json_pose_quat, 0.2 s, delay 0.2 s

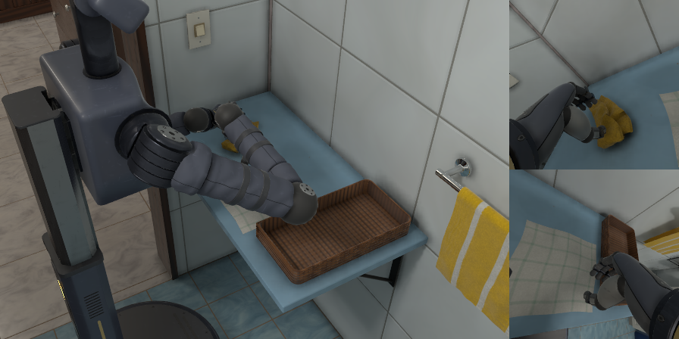R 397 -59 116, -18 3 -98, 88 -45 -17, 34, tips 15 23 124, 21 71 125, 4 71 125, -12 71 121, -27 74 109. L 492 216 73, 37 17 -91, -82 -40 -41, 48, tips 15 -15 124, 21 -78 125, 4 -79 125, -13 -79 122, -28 -81 109. Base. Camera -235 -1061 1152, 40 65 -65, 85 -53 0
{"right": {"position": [0.397, -0.059, 0.116], "rotation": [0.059, -0.847, -0.523, 0.070], "gripper": 0.034, "thumb": [0.015, 0.023, 0.124], "index": [0.021, 0.071, 0.125], "middle": [0.004, 0.071, 0.125], "ring": [-0.012, 0.071, 0.121], "little": [-0.027, 0.074, 0.109]}, "left": {"position": [0.492, 0.216, 0.073], "rotation": [0.175, -0.828, 0.521, -0.112], "gripper": 0.048, "thumb": [0.015, -0.015, 0.124], "index": [0.021, -0.078, 0.125], "middle": [0.004, -0.079, 0.125], "ring": [-0.013, -0.079, 0.122], "little": [-0.028, -0.081, 0.109]}, "base": [0.000, 0.000, 0.000]}

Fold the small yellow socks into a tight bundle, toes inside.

{"right": {"position": [0.398, -0.059, 0.116], "thumb": [0.015, 0.022, 0.124]}, "left": {"position": [0.534, 0.249, 0.082], "rotation": [0.018, -0.899, 0.437, -0.010], "gripper": 0.049, "thumb": [0.015, -0.016, 0.124], "index": [0.021, -0.079, 0.125], "little": [-0.027, -0.080, 0.109]}}
